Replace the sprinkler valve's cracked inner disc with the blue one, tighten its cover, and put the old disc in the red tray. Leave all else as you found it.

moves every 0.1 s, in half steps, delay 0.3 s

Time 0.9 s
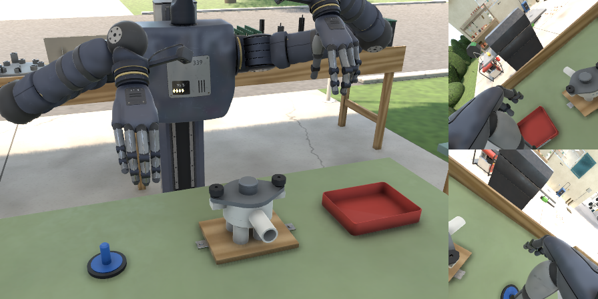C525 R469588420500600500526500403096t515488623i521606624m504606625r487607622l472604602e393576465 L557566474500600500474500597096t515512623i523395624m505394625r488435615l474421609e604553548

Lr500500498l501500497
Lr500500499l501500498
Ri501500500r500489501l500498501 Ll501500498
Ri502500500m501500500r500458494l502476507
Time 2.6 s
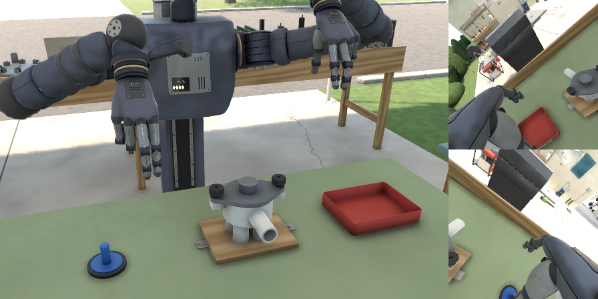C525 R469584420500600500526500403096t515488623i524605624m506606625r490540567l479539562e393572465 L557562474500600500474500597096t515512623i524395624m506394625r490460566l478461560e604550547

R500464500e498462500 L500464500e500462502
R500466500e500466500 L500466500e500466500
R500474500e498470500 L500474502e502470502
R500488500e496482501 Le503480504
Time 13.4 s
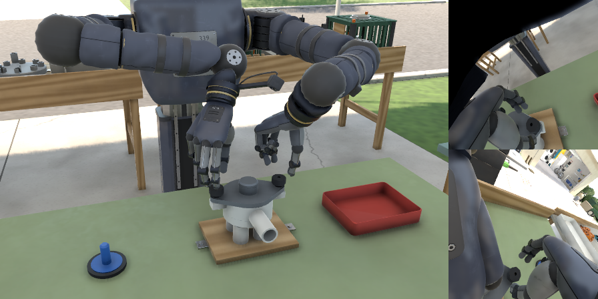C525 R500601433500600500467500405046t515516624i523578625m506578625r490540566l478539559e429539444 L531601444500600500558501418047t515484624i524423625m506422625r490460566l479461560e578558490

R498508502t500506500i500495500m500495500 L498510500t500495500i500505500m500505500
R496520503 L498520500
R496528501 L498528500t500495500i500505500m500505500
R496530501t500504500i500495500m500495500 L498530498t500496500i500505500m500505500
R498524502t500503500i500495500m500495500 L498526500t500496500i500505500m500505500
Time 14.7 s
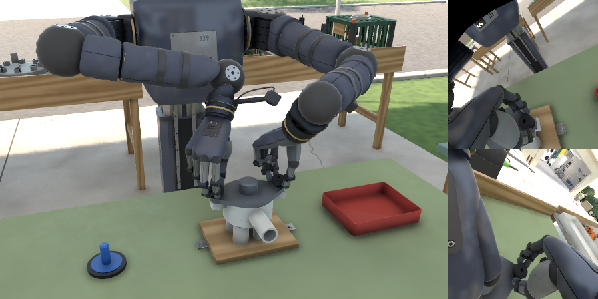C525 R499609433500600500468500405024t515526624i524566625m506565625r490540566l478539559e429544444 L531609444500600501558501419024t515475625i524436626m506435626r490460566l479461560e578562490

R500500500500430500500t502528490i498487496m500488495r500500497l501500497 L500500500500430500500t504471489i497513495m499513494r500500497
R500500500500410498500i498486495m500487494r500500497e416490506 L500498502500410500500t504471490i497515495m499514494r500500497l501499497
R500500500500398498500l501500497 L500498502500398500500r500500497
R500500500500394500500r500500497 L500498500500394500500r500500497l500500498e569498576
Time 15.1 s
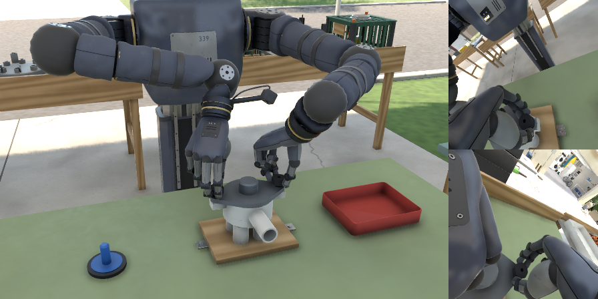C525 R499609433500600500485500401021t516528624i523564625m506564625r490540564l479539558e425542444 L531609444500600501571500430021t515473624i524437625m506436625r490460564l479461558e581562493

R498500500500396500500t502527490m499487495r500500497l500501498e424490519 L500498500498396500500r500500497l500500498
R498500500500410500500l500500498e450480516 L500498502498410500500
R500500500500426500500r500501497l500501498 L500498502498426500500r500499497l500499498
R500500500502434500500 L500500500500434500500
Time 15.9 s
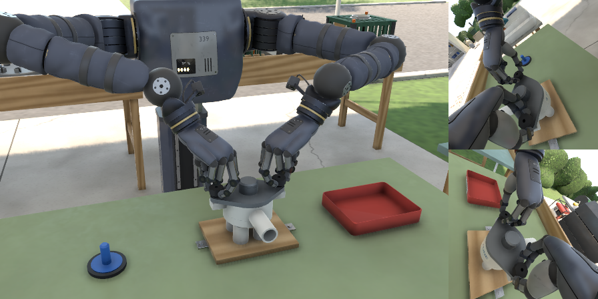C525 R499609433499600500593501463020t516529624i523564625m505564625r490540558l479540552e399539448 L531609444500600500585500553020t515472624i524437626m505437625r490459558l478460553e603560516

R500500500500424500500r500501499l500501499 L500500502502424498500
R500500500500416500500 L500500502500416500500
R500500500500406500500e566532483 L500500502500406500500r499499499
R500500500500396500500r499502499 L500500502502396498500
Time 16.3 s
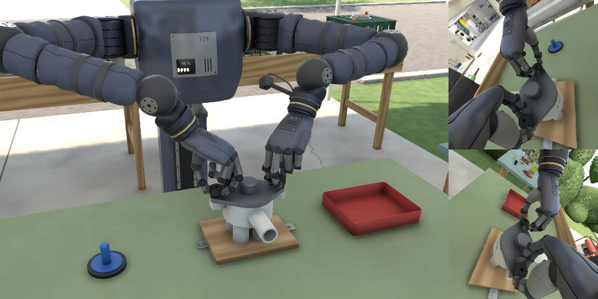C525 R499609433500600500599500511020t516529624i523564625m505564625r490541557l478541552e400545447 L531609444500600500549500587020t515471624i524437626m505436625r490459557l478459552e604557518

R500500500498392500500 L500500502502392498500
R498500502498392500500e606506493 L500500502502392498500
R498500502498406502500 L500500502502406498500e432494432
R500500502498424502500 L498500502502424498500e442464445
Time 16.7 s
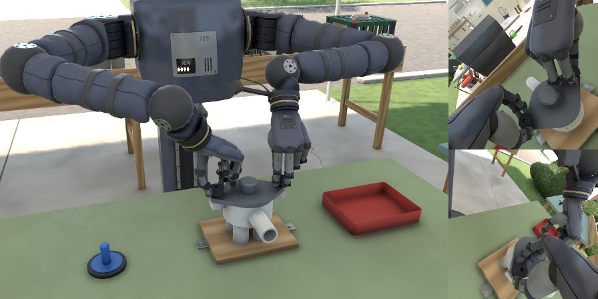C525 R499609433500600500569500573020t516529624i523565625m505564625r490542556l478542551e413553444 L531609444499600500482500598020t515472624i524437626m505436625r490458556l478458551e598559508

R500500502500452502500 L499500504502452498500e462466466
hold
L500500502502496500500
R498500502498500500500
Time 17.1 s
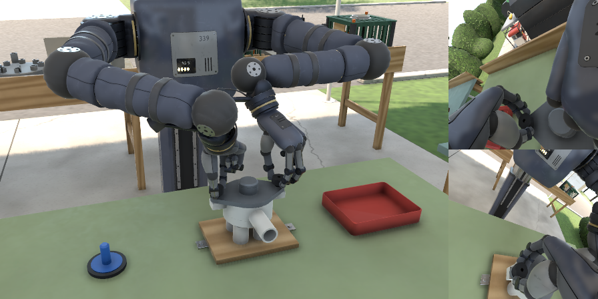C525 R499609433501600500505500600020t516529624i523564625m505564625r490543556l478542551e432554444 L531609444499600500423500563020t515472624i524437626m505437625r489458556l478458551e584557495

hold
Rt501523492i499488496m500489495 Lt502476492i498514495m500512495
R500500500498502500500t500510498i499495499m500495499 L500498502500502500500t501490497i499506498m500505498
R500498500498506500500t500499500i500501500m500501500 L500498502500506500500t500501500i500499500m500499500e502484502
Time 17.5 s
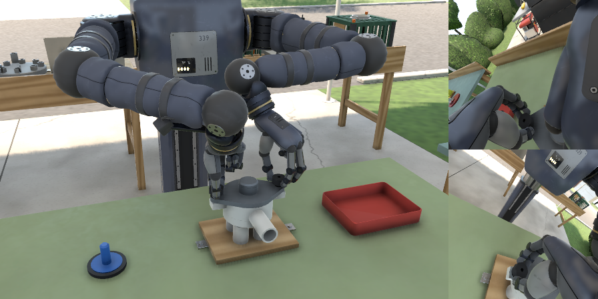C525 R499609433500600501497499600020t516528624i523564625m505564625r490543556l478542551e435553444 L531609444500600500417500556020t516472624i524437626m505437625r489458556l478458551e582556493

R500498500500532500500t500498500i499502500m500502500 L500498502500532500500t500502500i500498500m500498500
R500500500500564500500t500497500i500503500m500503500 L500498502500564500500t500503500i500497500m500497500
R500500500500588500500t500496500i500504500m500503500e412498496 L498500500500588500500t499503500i500497500m500496500e562484555
R498500500500602498500m500503500 L500500500500600502500t499504500i499495500m500494500r500500503l501502502
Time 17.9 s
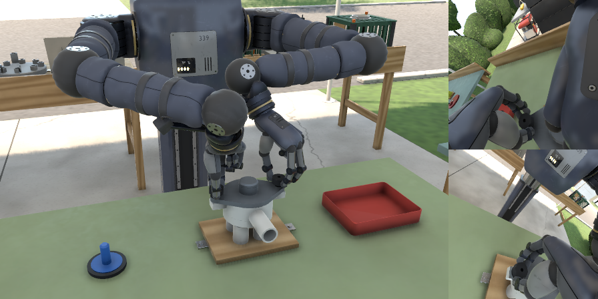C525 R499609433500600500499500600022t515527624i524565625m505564625r490543556l478542551e435553444 L531609444500600500419500558022t516473624i524436626m505436625r489458556l478458551e583554493

R498498500500606498500i500501500m500503500r500499502l500499501 L500498502500606502500t499502500m501496500r500501504l500501503
R500496500500604498500r500498504l500498504e409476515 L500496502498606500500i500498500m501498500r500502507l501502506e538502546
R500498500500594498500i500501500m501501500r501496505l501497504 L500498500498594500500l500501504
R500500500500582498500i500501500r500498506l501498505e450450514 L502500500501582504500r500500504e523472539
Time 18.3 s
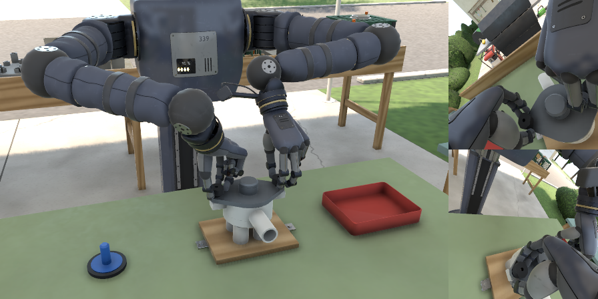C525 R499609433499600500557501582030t515523624i524569625m505568625r490543556l478542551e418553443 L531609444500600501467499594030t516476625i524432626m505432625r489458556l478458551e595551504

R500500500500574500500r500500504l501500503 L502502500501574504500t500499500r500500502l500500502e512456522
R500498500500568500500t500501500r500501503l500500503 L502498498498568502500r500500502
R500500502500564498500r500500502l500500503 L502498498500562500500l501500502
R500500502500560500500r500500502l500500502 L502500498500558500500r500500502
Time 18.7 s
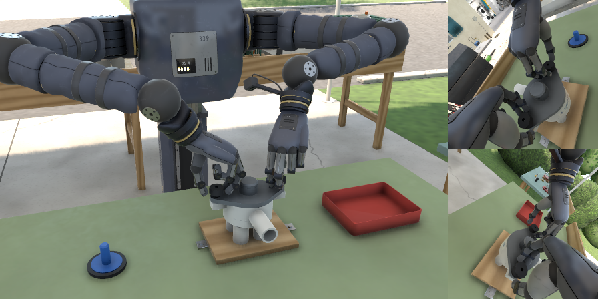C525 R499609433500600500597500525032t515523624i524570625m506570625r490540561l478539555e402546447 L531609445501600501537499593033t515477624i524429626m506429625r490459563l478460557e603549516

R500500502502558500500r500500502e507472505 L502500500500560500500
R500500500500562500500l501500501 L500500500500562502500l501500501
R500500498500566500500 L498500500500566502500
R502498498500568498500 L500500500500568500500e478518465
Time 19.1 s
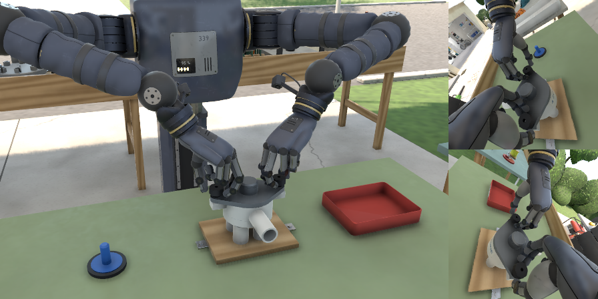C525 R499609433499600500597500476031t515523624i524570625m506570625r490540564l478539559e401533449 L531608444500600500576499565032t515477624i524429626m506429625r490459565l478461559e603547516

R502498500500580500500 L500500500500580500500
R500500500500596500500 L500500500500596500500
R502500500500606500500e589500485 L500500500498606500500e436512429
R502500500500610500500 L500500498498608500500
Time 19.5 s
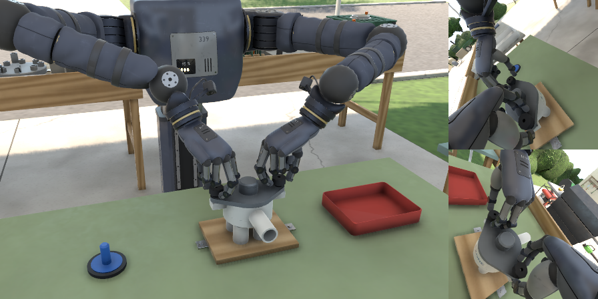C525 R499609433500600500575500434031t515524624i524570625m506570625r490541566l479539560e404533448 L531609444500600501598500521032t515477624i524429626m506429625r490459566l479461560e600553511

R500500500500598500500e592502495 L500500500500596500500
R500500502500580502500 L500502500500580498500
R500500502500550502500 L500500500500550498500
R500500502500520502500 L498500500500520498500
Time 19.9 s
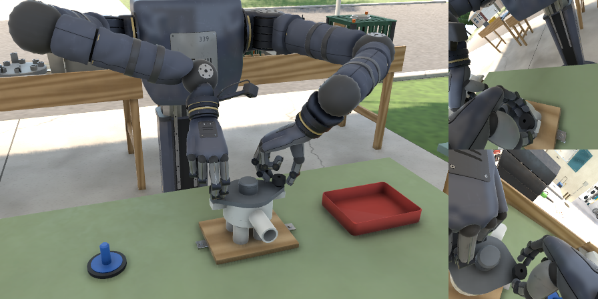C525 R499608433501600500508500400031t515524624i524570625m506570625r490541566l479539560e421534445 L531608444499600500585501447032t515477624i524429626m506429625r490459566l479461560e587556497

L500500500
hold
Rt500501500i500499500m500498500 Lt500498500i500504500m500502500
R498502500500498500500t500504500i500496500m500495500 L500500500500498500500t500495500i500507500m500505500
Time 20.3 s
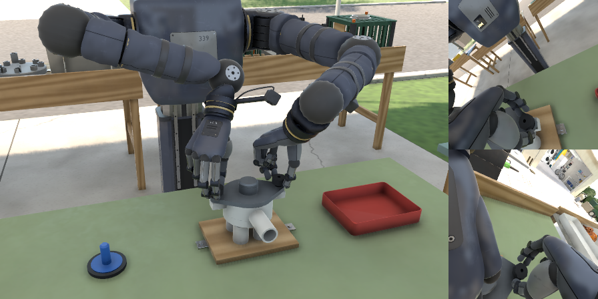C525 R499609433500600500468500405031t515524624i524570625m506570625r490541566l479539560e431535445 L531609444499600500558501418032t515477624i524429626m506429625r490459566l479461560e578556490

Rm500495500 L500500500500496500500i500507500
R500502500500496500500t500504500i500496500m500495500 L500500502500496500500t500498500i500507500m500505500
R500500500500494500500t500499500i500496500m500495500 L500500502500496500500t500501500i500502499m500505500
R500500500500492500500i500496500m500499500 L500500500500492500500m500505500
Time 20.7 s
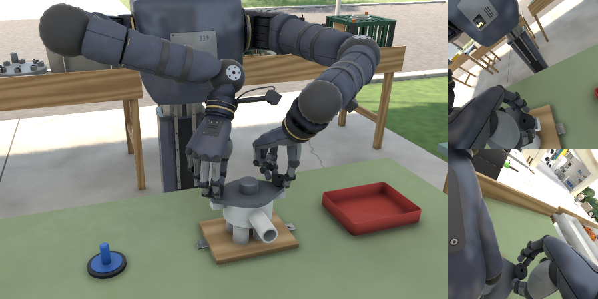C525 R499609433500600500469500405029t515524624i524569625m506568625r490541566l479539560e431535445 L531609444500600500558500419028t515475625i524433626m506431625r490459566l479461560e578556490

R500500500500488500500t500503500i500499500m500498499 L500500500500486500500t501491498i499507498m500503499e509496505
R500500502500466500500t501515496i499496498m500494497r500500499l500500498 L500502500500466500500t502480494i498512497m500507496r500500497l500500498
R500500502500438500500t502523493i499492497m499490496r500500497e445490501 L502500500500438500500t502476493i498513496m500509495
R500500500502416500500t501521494l501500497 L502500500500416500500t503476492i498513496m500510495l501500497e561496551
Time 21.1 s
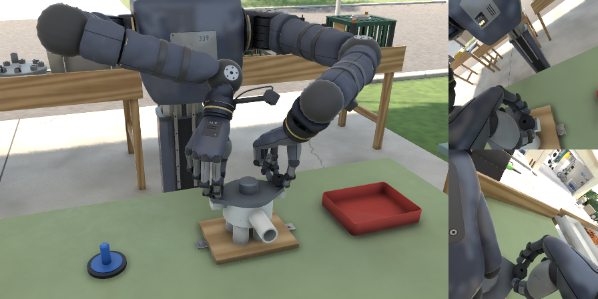C525 R499609433500600500472500404025t515524624i524565626m506564626r490541566l479539560e430535445 L531608444500600500561500421025t515476625i524436626m506436626r490459566l479461560e579556491

R500500500502402500500i499490497m500490496r500500497 L500500500500402500500t504474492i497514495m500512495r500500497l501500497
R500498500500394498500t500522493i498489497m500489496r500500497l501501497e405502512 L500500500500394500500t506472490i497515495m499513494
R500500500500394498500t501525491i498488496m500487494e424488517 L502500500500392500500r500500497l500500498
R500500500500408500500t501527490i498487496r500500497l500500498e452480516 L502500500498408500500t507471490r500500497l500500498
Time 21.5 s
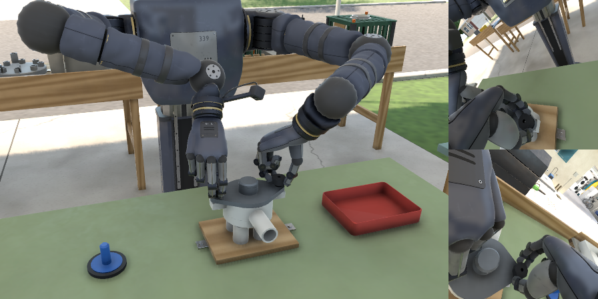C525 R499609433499600500515500401021t516528624i524565625m506563625r490541563l479539558e420533446 L531609444500600500589500454021t513473624i525438625m506436625r490459564l479461557e588556498

R500500500500428500500r500500497l500500498e481490509 L502500500498428500500t507472490l500500498e527468540
R500500500502440500500m500486494l500500498 L502500500500438500500
R500500500502442500500t500522493i498489497m500489496r500501497l500501498 L502500500500442498500i496516494m500514494r500499497l500499498e509462519
R500500500500444500500t500524492m500488495l500501498 L502500502500444498500
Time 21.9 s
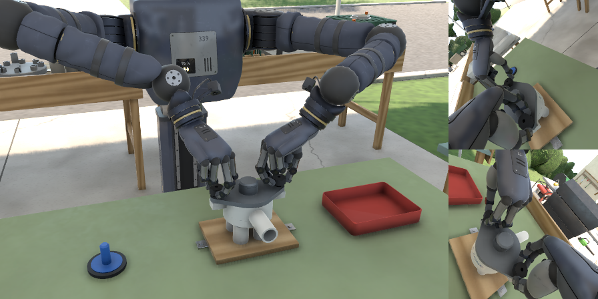C525 R499609433499600500579500439020t516529624i524565625m506564625r490540560l479540555e404532449 L531609444500600501596500528020t513472624i525438626m506436625r490460560l479460555e600552512

R500500500500444498500t500525491i498488496m499487495e485556492 L500500502500444500500t506475491m500512495e499460506
R500500500500444500500r499501499l500501499 L500500502500444500500t506473490i496517494m500513494r500499499l500499499
R500500500500440500500t501526490 L500500502500442498500e491472493
R500500500500434500500i497487495m500486494r499501499 L500500502500434498500r500499499l500499499
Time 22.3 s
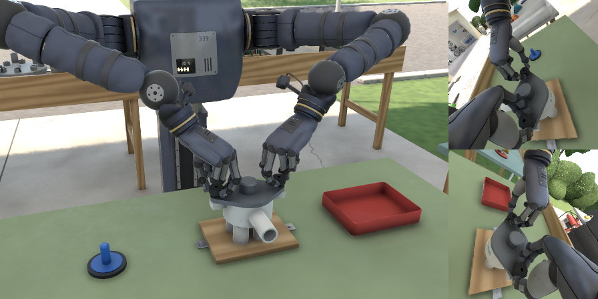C525 R499609433499600500598501479020t516528624i524564625m506564625r490541557l479541552e401533449 L531609444500600501574499567020t514472624i525438626m506436625r490459557l478460552e603544516

R500500500500428500500 L500500502500428500500r500499499
R500500500498420500500 L500500502500422500500
R500500502498408500500t499524491i498487496m500488494r500501500e570526484 L500500502502408498500e461498446
R500500502500398500500t498519494i499490497m500490496 L500500502502396498500
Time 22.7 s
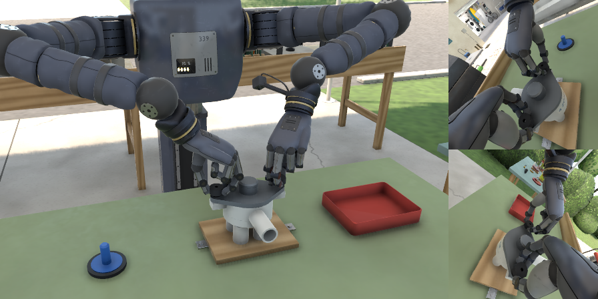C525 R499609433500600501597500524020t516529624i524564625m505563625r490542556l478541551e402546447 L531609444500600500537500593020t514472624i525437626m506436625r490458556l478459551e601539515

R498500500500392500500t499522493i499489497m500489496e604510491 L500500502502392498500e429498423
R500500500500398500500t500525491i498487496m500487495 L500500502502398498500
R500500500498414502500t500526490m500486494 L500500502502414498500
R500500502498438502500 L498500502502438498500t506474491m499512495e451506459
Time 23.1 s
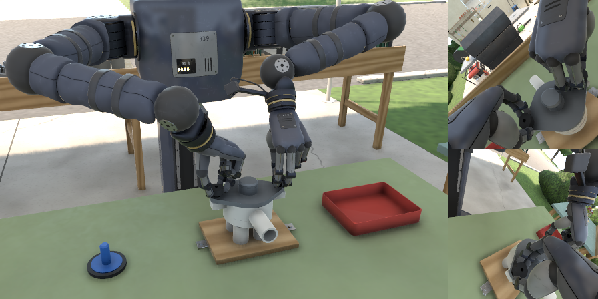C525 R499609433500600500561500580020t516529624i524565625m506564625r490543556l478542551e416553444 L531609444499600500471500596020t515472624i525437626m506436625r490457556l478458551e594539505

R500500502498470500500 L498500502502470498500t505480494i497513496m499509497
hold
R498500500
L500500502500500500500t505479493i497515495m500510496
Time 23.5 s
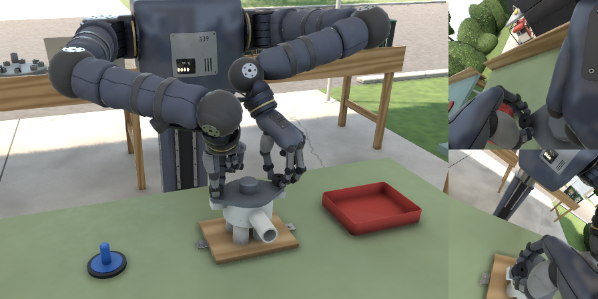C525 R499609433500600501501499600020t515529624i524564625m507564625r490543556l478542551e434554444 L531609444499600500420500560020t515472624i525437626m506436625r490457556l478458551e581540493

R500500500500500502500 Lt504476492i497516494m500511495
hold
Lt503479493i497515495m500509496
Rt501516496i499492498m499491497 Lt502487497i498509498m500505498
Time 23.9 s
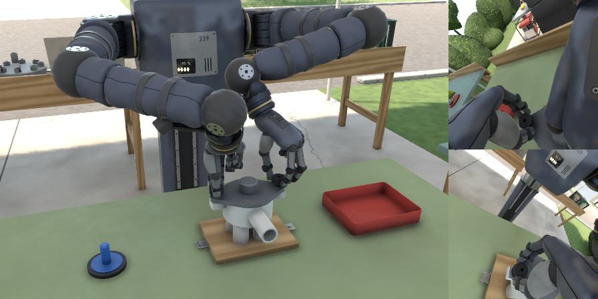C525 R499609433501600500498500600020t515529624i524564625m507564625r490543556l478542551e435554444 L531609444500600500418500557021t516472624i524437626m506436625r490457556l478458551e580540492

R498500500498502500500t500503500i500499500m500498500 L498500502502502500500t500498500i500502500m500501500
R498498500498516500500t500499500i500501500m500501500 L498500502500516500500t500501500i500499500m500499500
R500500500500548500500t500498500i500503500m501503500e457494495 L500500500500548500500t500502500i500498500m500498500
R500500500500578498500t500497499i500504499m500503499 L500500500500578500500t500503499i499497499m500497499
R498500500500596498500t501497500i500504500m500504500 L498500500500596500500t499505500i499493499m500495500r500501502l500501501e563494561
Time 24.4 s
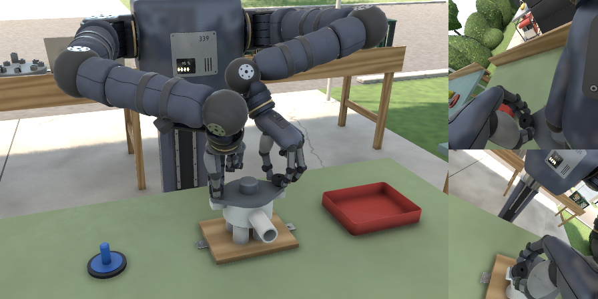C525 R499609433500600500498500600021t515528624i524564625m506564626r490543556l478542551e435553444 L531608444500600500418500557022t517473624i525436626m506436625r490457556l478458551e580540493

R498500500500604500500 L498498502500604500500t499504500i499494499r500503503
R500498500500606500500i500501500m500503500r500499502l500499501e403480512 L500498502500606502500t499501500i500497499r500502506l501502505e561500573
R500498502500600498500i499500500m500501500r500497504l500499503 L502498500500600502500t499499500m501499500r500501504l501501504e545490562
R500498502499586496500r500498506l500499503e438460516 L502498500498586502500i500501500r500500503l501501506e528482544
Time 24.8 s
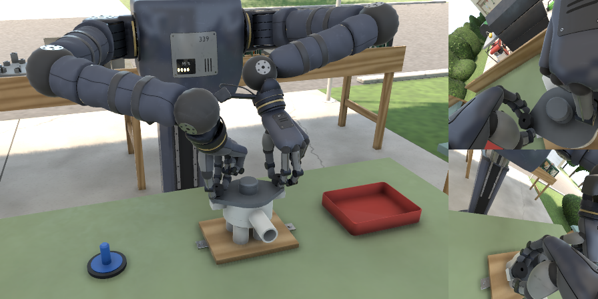C525 R499609433500600499548501588029t515525624i524569625m507568625r490543556l478542551e420553443 L531609444500600501457500590029t517476624i524432626m505432625r490458556l478458551e590539501

R500500500500572498500r500499504l501498506e462448514 L500498500498572502500t499499500r500500502
R500500500500566498500r500500502l500500504 L502498498500566500500r500500502l500501504
R500500500500562500500i500501500r500500502l500500503 L504498497500562500500r500500502l500500502
R500498500502558500500r500500502l500500502e506436511 L502500498498558502500r500500502
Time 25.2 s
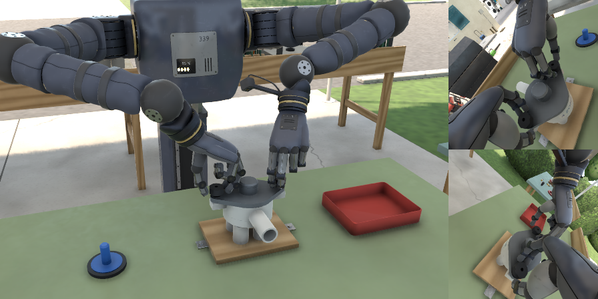C525 R499609433499600499595501532032t515523624i524570625m507570626r490540560l478540553e403546446 L531609445500600501529499596033t516477624i524429625m506430625r490460561l479460556e600537514

R500498502502556500500r500500502l501499502e512442510 L500500500498556502500r500500502e508546499
R501500504500556500500r500500502l501500501e509474505 L500500500500556500500r500500502
R500502502500562500500r500500502l501500501e499516496 L500502502500562500500
R500500498500568500500r500500502 L498500500500570500500
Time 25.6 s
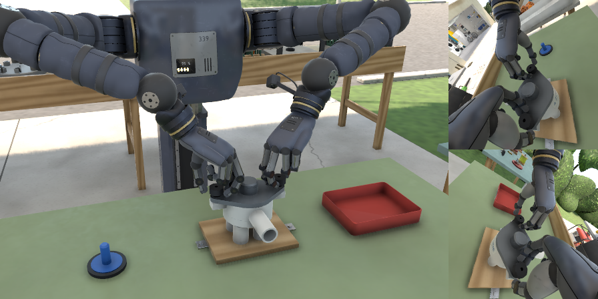C525 R499609433499600500599500486032t515523624i524570625m507570626r490540563l478540558e401534449 L531609444500600501570499572033t515477624i524429625m506430625r490460564l478461559e601538516

R499498496500574498500 L498500498500574500500
R502498498500586498500 L500500500500586500500
R504500499500600500500 L502500502500600500500
R502500500500608500500e595498486 L502500500500606500500e433512428
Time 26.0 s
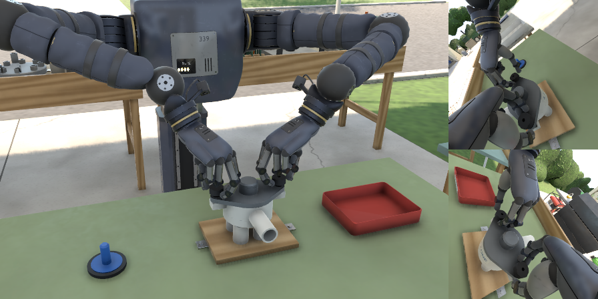C525 R499609434499600500582501443032t515523624i524571625m507570626r490540565l479539559e403533449 L531609444500600501595500533033t515477624i524429625m506430625r490460566l478461559e600548512

R500500500500608500500 L500502498500606500500
R500500500500594502500e591502497 L498500500500594500500
R500500502500574502500 L498500500500576498500e442494455
R500498502500544502500 L502500500500544498500
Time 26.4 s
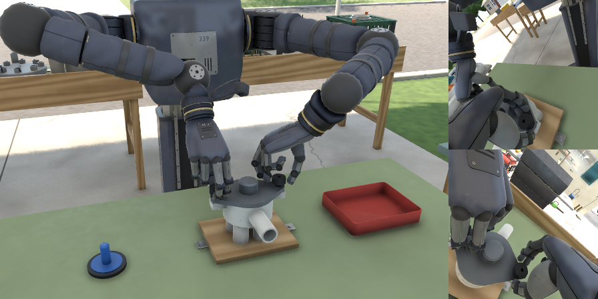C525 R499609433501600500524500403032t515523624i524571625m507570626r490540566l479539560e416534446 L531608444500600500593501462033t515477624i524429625m506430625r490460566l478461559e590554499

R500500502500516502500
L500500502500502498500
hold
Rt500503500i500498500m500496500 Lt500497500i500503500m500503500
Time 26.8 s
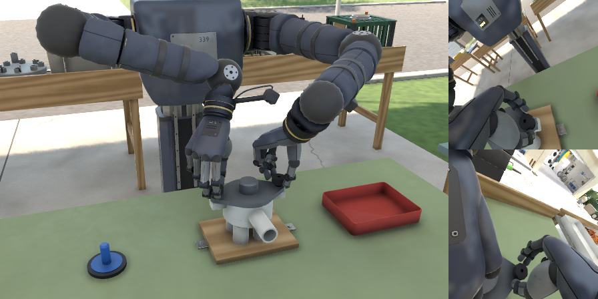C525 R499608433500600500469500405032t515523624i524571625m507570626r490540566l479539560e431535445 L531608444499600501559501419033t515477624i524429625m506430625r490460566l478461559e578554490

Rt500505500i500496500m500494500 L500500498500498500500t500495500i500505500m500505500
R498502500500498500500 L500500500500496500500
R500500500500496500500t500501500i500496500m500494499 L500500500500496500500t500496500i500505500m500505500
R500500500500494500500t500499500i500496501m500499500 L500500500500494500500t500501500i500505500m500505500
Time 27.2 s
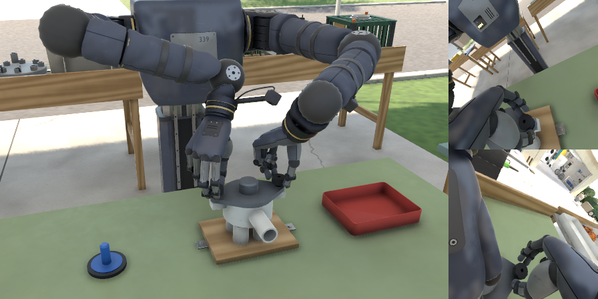C525 R499609433500600500468500405031t515523624i524570625m507570626r490540566l479539560e431535445 L531608444500600501558500418032t515477624i524430625m506430625r490460566l478461559e578553490

R500500500500490500500 L498500500500490500500i500505500m499500500
R500500502500484500500i500495500 L500500500500486500500t501490498i499503499m500504498r500500499
R500500502500462500500t500506499i500497499m499496499 L502500500498462500500t502478494i499506497m500507496r500500497l500500497
R500500500500434500500t501517496i499492497m499491497r500500498l500500498e439492500 L500500500498432500500t502477493i498507497m500509496l501500497e551498540
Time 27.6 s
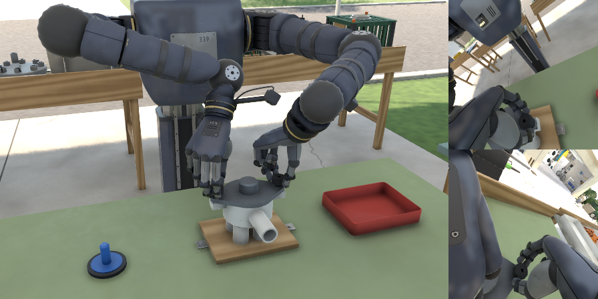C525 R499609433500600500471500404025t515525625i524566625m507565626r490540566l479539560e431535445 L531608444500600501561501420024t515474625i524435626m507435626r490460566l478461559e578554490

R500500502500412500500t502527491i498487495m499487494r500500497 L500500502500412500500t502480494i498509497r500500497
R498500502500398500500t502529490i498486495m500487494l501500497e408496509 L500500502500400500500r500500497l501499498e568492566
R498500500502394500500t501526491i498487496m500488495r500500497 L498500500500394500500t503479493i499511497m499510496l501499498
R498500500502396500500t501526491m500488495r500500497l501501497e426490516 L500500500500396500500t503476492i499512497m499512496r500500497l500500498e556474568
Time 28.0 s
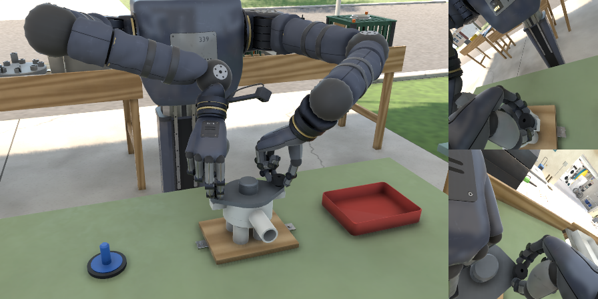C525 R499609433500600500500500400023t516526624i524564626m506563626r490540566l479539559e423534445 L531609444500600500581500442021t515472624i524436625m507436625r490460563l479461557e585554495

R498500500500412498500t501527490i497486495m499487494e454482516 L500500502498412502500t503474491i498512496r500500497l500500498
R498500500500432498500i497485495r500500497l500500498 L498500502498430502500t504473490i497513496m500513495l500500498e522458537
R498500500502442500500t500527490r500501497l500500498 L500500500500440500500r500499498l500499498
R498500498502442500500 L500500500502442498500l500499498
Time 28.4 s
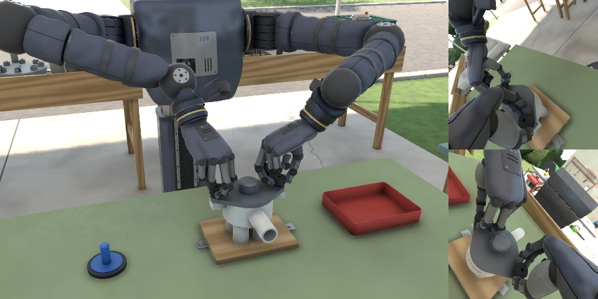C525 R499609433499600500571501429020t517528624i524564625m506563625r490540562l479540556e405533448 L531609444501600501599499516021t515472624i524436625m506436625r490460561l479460555e599550509

R500500498500442500500r500501498l500501498e487536494 L500500500500442500500
R500500498500444500500e488562490 L500500500500442500500r499499499
R500500498500444500500t499527490r500501498l500501498 L500500500502442500500e498490500
R500500498500438500500 L498500500502440500500
